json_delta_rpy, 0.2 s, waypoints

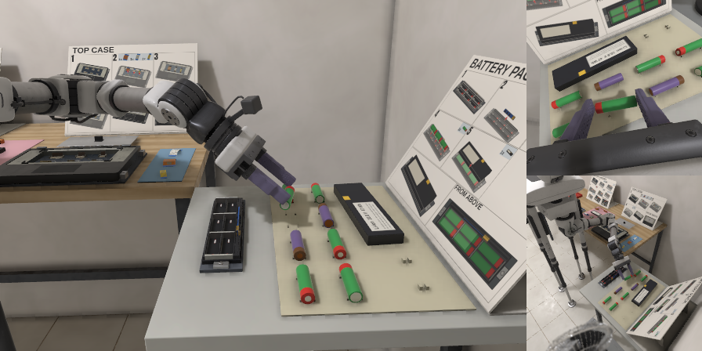R 742 122 63, 76 -11 -64, -15 -99 -1, 64. Camera 739 -548 340, -5 93 -35, 100 4 -2

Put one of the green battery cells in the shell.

{"arm": {"position": {"x": -13.9, "y": 4.7, "z": 8.3}, "rotation": {"roll": 1.4, "pitch": 8.5, "yaw": -29.6}, "grip": 0.54}}
